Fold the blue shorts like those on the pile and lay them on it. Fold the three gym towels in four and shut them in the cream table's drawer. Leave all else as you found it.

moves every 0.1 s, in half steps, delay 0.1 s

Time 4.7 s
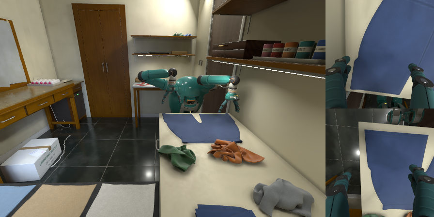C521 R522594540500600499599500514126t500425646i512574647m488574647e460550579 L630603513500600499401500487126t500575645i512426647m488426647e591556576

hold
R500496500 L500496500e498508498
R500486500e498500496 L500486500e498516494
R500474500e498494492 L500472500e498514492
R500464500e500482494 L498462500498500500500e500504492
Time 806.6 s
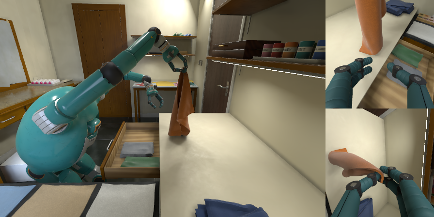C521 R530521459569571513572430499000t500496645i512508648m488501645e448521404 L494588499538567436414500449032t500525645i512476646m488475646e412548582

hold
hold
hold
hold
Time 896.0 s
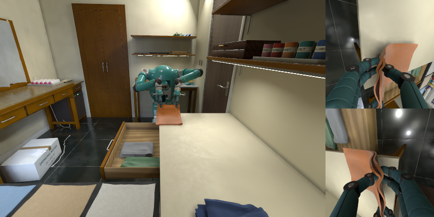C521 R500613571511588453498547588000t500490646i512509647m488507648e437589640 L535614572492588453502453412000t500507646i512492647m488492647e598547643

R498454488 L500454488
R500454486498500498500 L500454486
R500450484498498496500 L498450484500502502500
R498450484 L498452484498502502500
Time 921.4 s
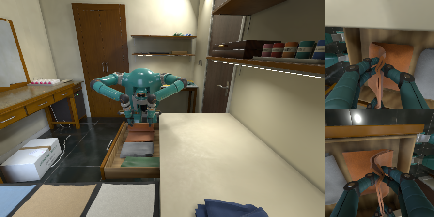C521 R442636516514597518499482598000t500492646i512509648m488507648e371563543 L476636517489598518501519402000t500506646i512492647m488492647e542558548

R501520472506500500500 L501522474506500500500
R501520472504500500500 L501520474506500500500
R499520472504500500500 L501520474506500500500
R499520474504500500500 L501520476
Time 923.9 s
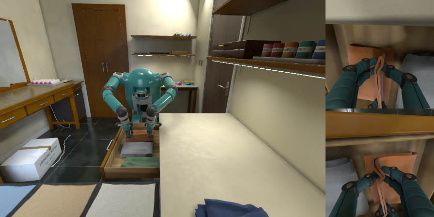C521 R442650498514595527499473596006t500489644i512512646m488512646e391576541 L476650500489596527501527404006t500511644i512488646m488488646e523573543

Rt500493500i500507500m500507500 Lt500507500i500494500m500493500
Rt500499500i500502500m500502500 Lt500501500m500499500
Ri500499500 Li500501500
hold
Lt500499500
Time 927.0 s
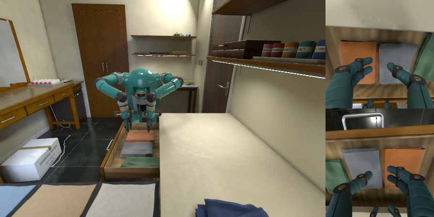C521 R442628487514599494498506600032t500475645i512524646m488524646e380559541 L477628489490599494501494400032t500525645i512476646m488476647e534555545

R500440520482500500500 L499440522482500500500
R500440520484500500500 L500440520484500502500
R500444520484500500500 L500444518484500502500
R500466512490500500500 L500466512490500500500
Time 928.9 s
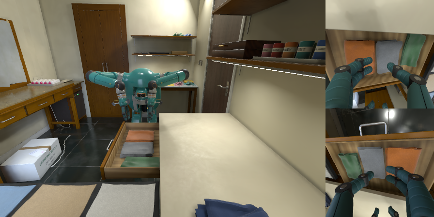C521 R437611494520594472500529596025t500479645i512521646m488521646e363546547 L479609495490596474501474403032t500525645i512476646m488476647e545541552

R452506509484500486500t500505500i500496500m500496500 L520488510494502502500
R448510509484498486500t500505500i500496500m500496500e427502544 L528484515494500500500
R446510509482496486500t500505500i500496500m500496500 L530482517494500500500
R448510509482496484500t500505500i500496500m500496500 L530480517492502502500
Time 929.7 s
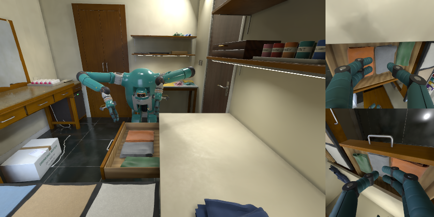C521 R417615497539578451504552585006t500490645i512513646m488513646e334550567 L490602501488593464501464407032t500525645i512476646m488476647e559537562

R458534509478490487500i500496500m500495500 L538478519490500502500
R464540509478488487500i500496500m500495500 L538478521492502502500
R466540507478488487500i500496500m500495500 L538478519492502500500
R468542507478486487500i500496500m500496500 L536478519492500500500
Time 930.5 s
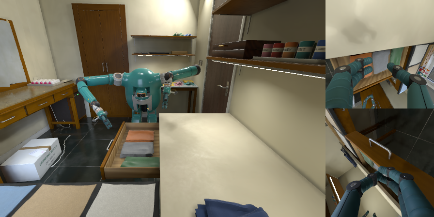C521 R402631500562551441501575566000t500497644i512505645m488504646e321565583 L506593509485586452501452412032t500525645i512476646m488476647e575535581

R492546504484484490500t500511494i500492496m500491496 L528484515492500500500
R498544502486482490500t500503498i500497499m500497499 L522488513494500500500
R502544502488482490500t500497501i500502501m500502501 L520488510496500502500
R504546502490482492500 L520488510496500502500
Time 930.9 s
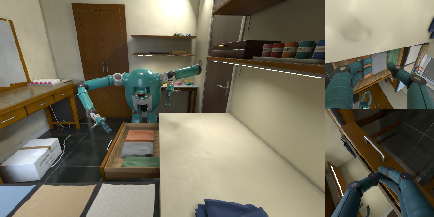C521 R401642501575538446499582557000t500498644i512504645m488504646e322576584 L512589512484583447501446416032t500525645i512476646m488476647e580535589

R510550500490480490500 L520488510496500500500
R518550498488478488500 L518490508496500500500
R524542501492482490500 L512492506496500500500
R524526501496488494500 L508494504
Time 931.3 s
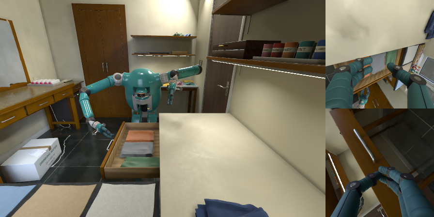C521 R404653502585528455497587550000t500497644i512505646m488505646e327587580 L516586514484581444501443418032t500525645i512476646m488476647e582535595

R514512498498494498500 L504498502
R504504500
R500500500500500500500
hold
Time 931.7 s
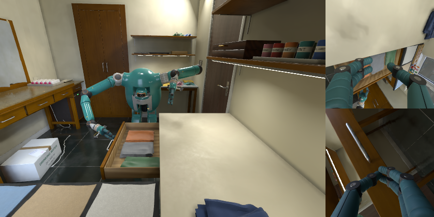C521 R407655502587526459497587549000t500497644i512505646m488505646e331591577 L517586515484581443501443418032t500525645i512476646m488476647e583536597

R502500500
R512500500
R520500500t500501500
R524500501
R526500501e508500490
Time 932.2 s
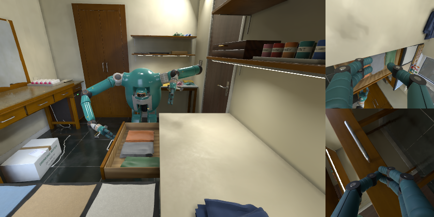C521 R409655502587526459497587549000t500497644i512505646m488505646e331592577 L517586515484581443501443418032t500525645i512476646m488476647e583536597

R522500501m500499500
R520498498
R520500500
R522498500
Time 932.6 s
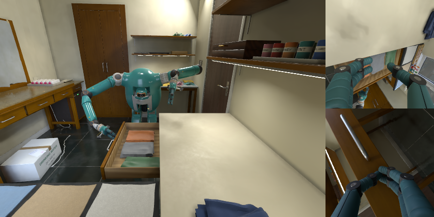C521 R413655502587526459497587549000t500497644i512506646m488505646e332592575 L517586515484581443501443418032t500525645i512476646m488476647e583535597

R522498500
R522500500i500499500
R524500501
R528500501
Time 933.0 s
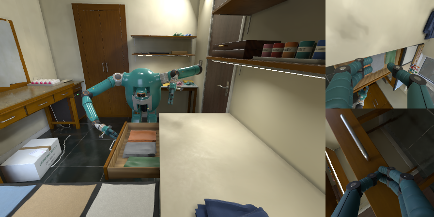C521 R417655502587526459497587549000t500497644i512506646m488505646e333593575 L517586515484581443501443418032t500525645i512476646m488476647e583535597

R532500501
R532498501 L502500500
R530498501
R532498501
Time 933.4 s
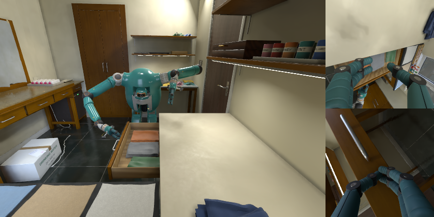C521 R423655502587526459497587549000t500497644i512505646m488505646e335595574 L517586515484581443501443418032t500525645i512476646m488476647e583535597

R536500501
R540500501
R542500501 L500500500
R542498501
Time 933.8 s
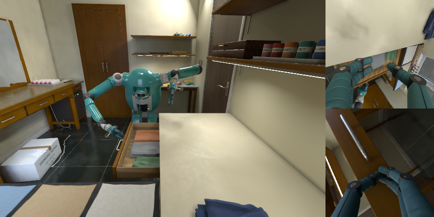C521 R430655502587526459497587549000t500497644i512505646m488505646e338597573 L517586515484581443501443418032t500525645i512476646m488476647e583535597

R540498501
R540498501
R542500501
R542500501
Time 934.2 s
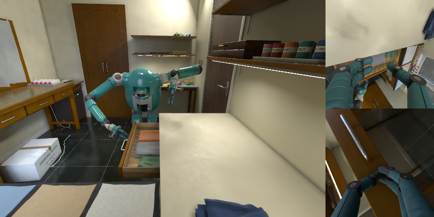C521 R437655502587526459497587549000t500497644i512505646m488505646e341600571 L517586515484581443501443418032t500525645i512476646m488476647e583535597

R542498499m500501500
R542498499
R542498501
R540500501t500500499
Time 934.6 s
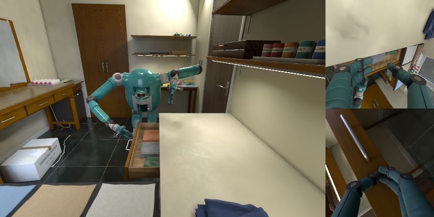C521 R446655502587526459497587549000t500497644i512505646m488505646e345604569 L517586515484581443501443418032t500525645i512476646m488476647e583535597

R540500501
R540500501
R542498501
R542498501t500501500
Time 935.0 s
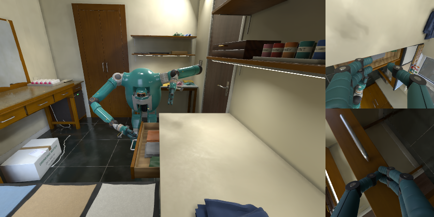C521 R454655502587526459497587549000t500496644i512505646m488505645e350607568 L517586515484581443501443418032t500525645i512476646m488476647e583535597

R542498501
R542498501m500500501
R540498501
R540498501
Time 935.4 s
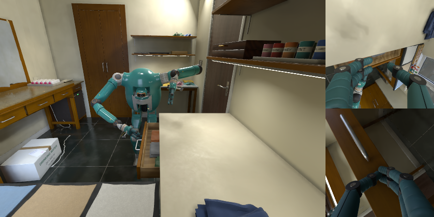C521 R461655502587526459497587549000t500497644i512505646m488505645e355610567 L517586515484581443501443418032t500525645i512476646m488476647e583535597

R542498499
R542498499
R542498501
R540498501
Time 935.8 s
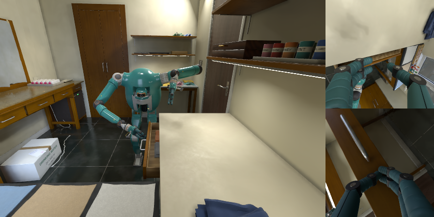C521 R469655503587526459497587549000t500497644i512505646m488505646e361612565 L517586515484581443501443418032t500525645i512476646m488476647e583535597

R540498501
R540500501
R538500501t500502500m500499500
R534498501
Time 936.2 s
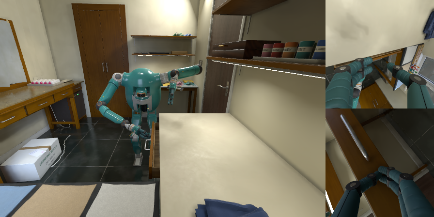C521 R478655503587526459497587549000t500497644i512505646m488505646e367614564 L517586515484581443501443418032t500525645i512476646m488476647e583535597

R530498501
R530498501
R530498501
R530498499
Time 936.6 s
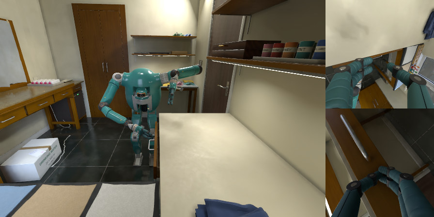C521 R483655503587526459497587549000t500497645i512505646m488505646e372616563 L517586515484581443501443418032t500525645i512476646m488476647e583535597

R526498499
R520500500
R516500500
R516500500t500501500
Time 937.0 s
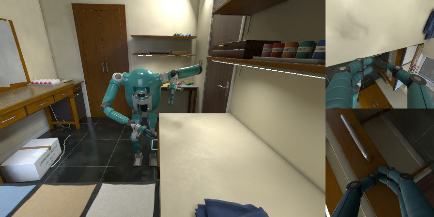C521 R489655503587526459497587549000t500497645i512505646m488505646e376617563 L517586515484581443501443418032t500525645i512476646m488476647e583535597

R516498500t500501499
R514498500
R510500500t500500499
hold
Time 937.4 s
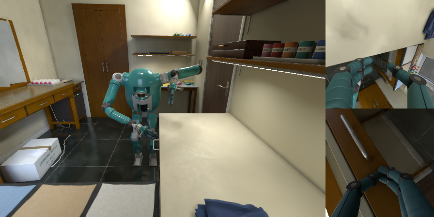C521 R492655503587526459497587549000t500497644i512505646m488505646e378617562 L517586515484581443501443418032t500525645i512476646m488476647e583535597

hold
Rt500501500
Rt500502500
R506498500
R510498500
R514498500
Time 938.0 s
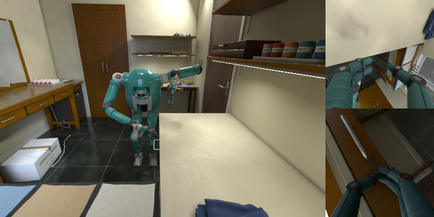C521 R492655503587526459497587549000t500497645i512505646m488505646e379617563 L517586515484581443501443418032t500525645i512476646m488476647e583535597

R514498500
R512498500
R512500500
R512500500
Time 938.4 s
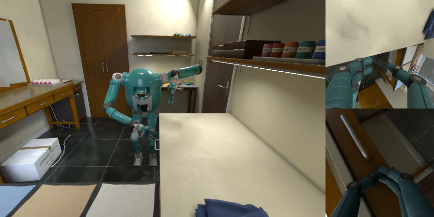C521 R494655503587526459497587549000t500497645i512505646m488505646e381617562 L517586515484581443501443418032t500525645i512476646m488476647e583535597

R512498500
R512498498t500501499
R512498498
R510498500
